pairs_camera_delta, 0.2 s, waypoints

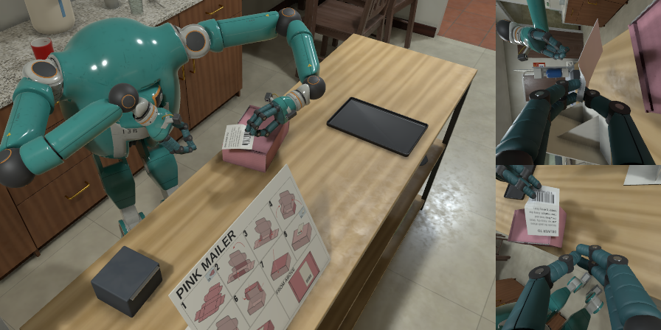R -162 -55 1279, 60 47 65, -19 87 -45, 0, tips 0 -4 145, 12 5 146, -12 4 146. L 13 -97 1328, -78 58 -23, 22 60 77, 0, tips 0 7 145, 12 -4 146, -12 -7 146. Base. Camera 995, 0 -74 -68

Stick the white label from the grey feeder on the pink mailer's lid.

R: position x=+0 y=+0 z=+0 thumb thumb_x=+0 thumb_y=+2 thumb_z=-1 index index_x=+0 index_y=-1 index_z=+0 middle middle_x=+0 middle_y=-2 middle_z=+0 | L: position x=+0 y=+0 z=+0 thumb thumb_x=+0 thumb_y=-6 thumb_z=-3 index index_x=+0 index_y=+7 index_z=-3 middle middle_x=+0 middle_y=+4 middle_z=-2 | base forward=-16 left=+32 turn_left=+0.7
